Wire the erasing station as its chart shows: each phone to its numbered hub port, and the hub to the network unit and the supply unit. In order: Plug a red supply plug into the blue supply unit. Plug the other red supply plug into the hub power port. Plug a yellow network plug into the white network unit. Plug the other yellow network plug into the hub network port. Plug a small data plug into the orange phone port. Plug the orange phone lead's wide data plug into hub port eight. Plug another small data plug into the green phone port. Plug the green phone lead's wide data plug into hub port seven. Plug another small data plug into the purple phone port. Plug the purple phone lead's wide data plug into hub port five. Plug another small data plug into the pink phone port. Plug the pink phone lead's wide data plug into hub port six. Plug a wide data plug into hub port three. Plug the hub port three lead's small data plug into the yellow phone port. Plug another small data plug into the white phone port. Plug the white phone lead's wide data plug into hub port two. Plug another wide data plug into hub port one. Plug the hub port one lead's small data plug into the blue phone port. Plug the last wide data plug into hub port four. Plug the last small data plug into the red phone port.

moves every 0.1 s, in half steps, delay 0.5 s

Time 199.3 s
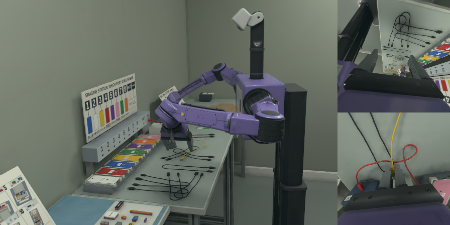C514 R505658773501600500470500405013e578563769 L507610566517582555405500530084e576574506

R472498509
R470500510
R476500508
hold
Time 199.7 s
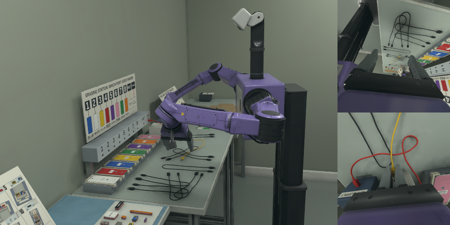C514 R500659774500600500470500405013e573563766 L508610566517582555405500530084e577574506

R479502508
hold
hold
hold
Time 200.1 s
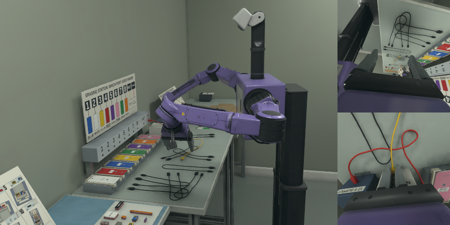C514 R498658775501600500470500404013e569563765 L508610565517582555405499530084e576574506

hold
R494500502
R500500500501500504511
hold
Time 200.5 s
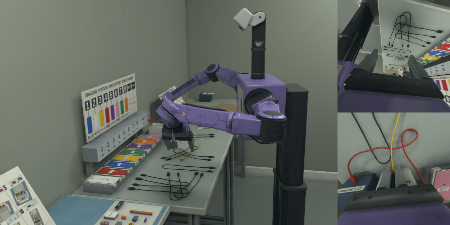C514 R497658775501600500470500404013e568564764 L508610565517582555405499530084e576574506

R502500499
hold
R506496501
R503494500 L500500500
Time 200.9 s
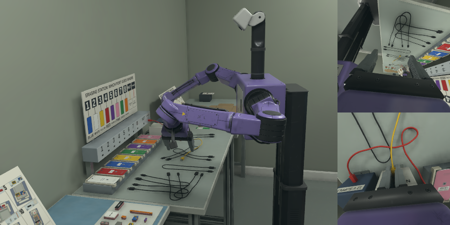C514 R496658776501600500470500404013e568564764 L508610565517582555405499530084e576574506

R503488500500500500516 L498500501
R508472497
R518456491500494500500
R548446471500474500500e573494527
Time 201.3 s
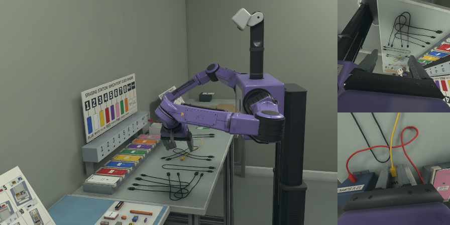C514 R496658775500600500471500404024e569563765 L507610565517582555405500530084e577574506

R571446444501452502500e605510536
R566462405500438503500e593518530
R541478371501434504500e552514516
R521492352500434503500
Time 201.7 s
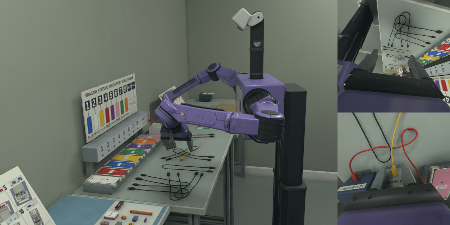C514 R497657776500600500471500404040e571562765 L507610566517582555405500530084e576573506

R509498343500434503500
R508500341498434504500
R511502342498434504500
R512502340495434504500e441470475
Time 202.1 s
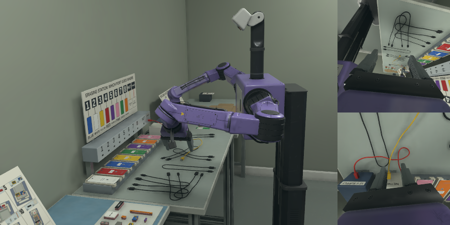C514 R507648766498600500495500400040e585563770 L508610566517582555405500530084e576573506

R512502340495434504500e429470466
R511502339494434502500e421472459
R509502340495434504500e415472451
R511500339494434502500e411476442
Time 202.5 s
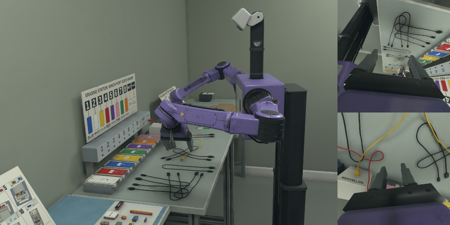C514 R508647740496600499532501405040e584561770 L507610565517582555405500530084e576573506

R512502340494434502500e408482434
R513508348494438502500e410492430
R510518364494444502500e417502430
R508532404496462501500e435512444
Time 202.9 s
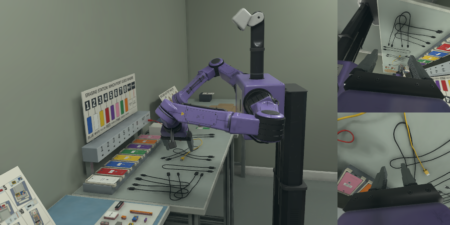C514 R510647714494600496565501424040e573555765 L507610566517582555405500530084e576573506

R503540448496478501500e459524469
R503534480
hold
hold
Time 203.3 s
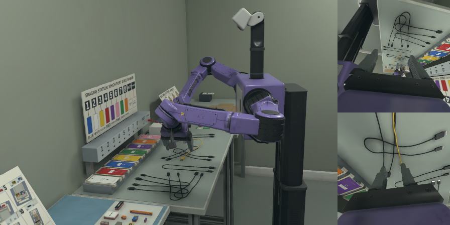C514 R512648692495600493586500448040e558551754 L507610566517582555405500530084e576573506

hold
hold
hold
R500522500500502500490
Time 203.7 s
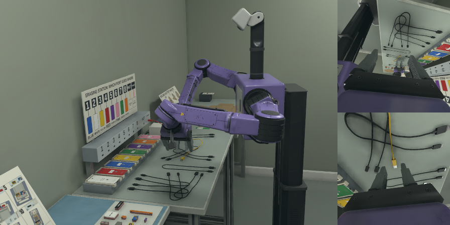C514 R513654680496599490593500464040e549554747 L507610565517582555405500530084e576573506

R500544500
R503560500
R500562500501502502500
R502552499
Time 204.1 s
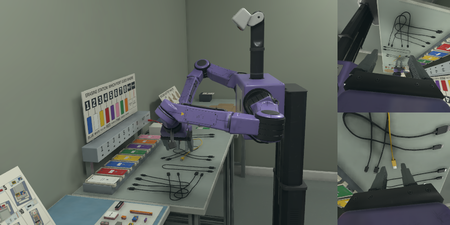C514 R513654680496599490593500464040e549555747 L507610566517582555405500530084e576573506

R502538499
R500520500500500500500
R501510502
hold
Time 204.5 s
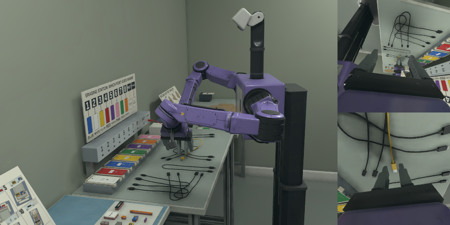C514 R513661680496599490593500463030e547557746 L507610566517582555405500530084e576573506

R500500500500500500470
hold
hold
hold
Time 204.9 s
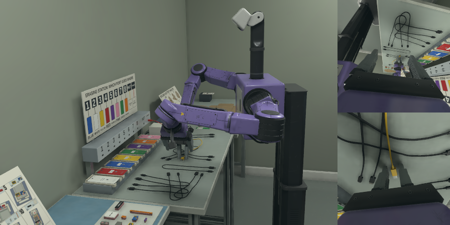C514 R513667679496599490593500463030e544560744 L507610566517582555405500530084e576573506

hold
hold
R498482501e508494507
R497462502e515486514
